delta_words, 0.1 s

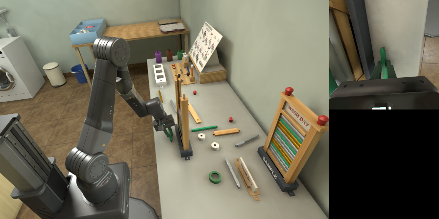R -43 796 776, 26 96 3, -96 26 -10, 14. Base. Camera 814, -6 62 78, 100 9 0

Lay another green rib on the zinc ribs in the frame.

R left 1 up 12 close 14 B500500500
